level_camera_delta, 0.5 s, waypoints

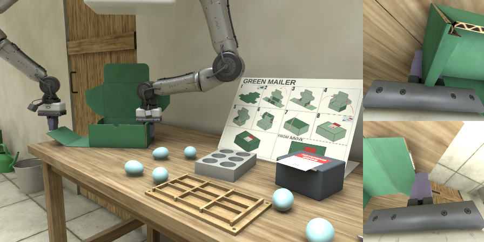R -533 229 1109, -1 100 0, -100 -1 9, 0. L -129 249 1074, 1 100 0, -100 1 9, 9. Base. Camera 291, 0 18 98, 100 0 0

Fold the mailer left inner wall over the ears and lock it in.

R531475498500500498500 L500506500501500500497 B500500500
